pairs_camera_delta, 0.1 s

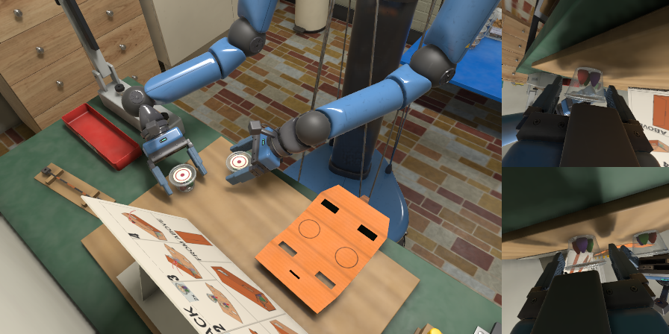R -158 32 896, 52 86 1, 81 -49 32, 85. L -39 -7 916, -78 34 53, -7 78 -62, 84. Camera 1573, -7 -62 -78

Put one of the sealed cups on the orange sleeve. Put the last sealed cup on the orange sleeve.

R: position x=+2 y=+4 z=+1 rotation rx=+0.0 ry=+0.2 rz=-0.1 grip=-3 | L: position x=-3 y=+2 z=+3 rotation rx=-0.1 ry=-0.1 rz=-0.1
